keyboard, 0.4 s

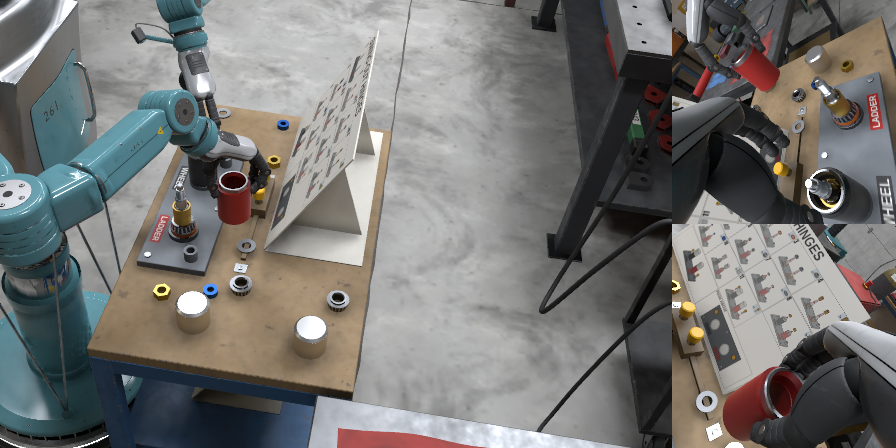R -104 920 997, 0 100 0, 91 0 42, 49, tips 16 14 125, 21 79 125, 3 78 125. L -190 947 1209, 2 100 2, -47 -1 88, 70, tips 15 -4 125, 21 -89 126, 4 -89 126. Base. Camera 1123, 6 71 71, 100 -8 0

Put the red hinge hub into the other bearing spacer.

R> a73 r22 w44 q6 x15 middle 0 1 1
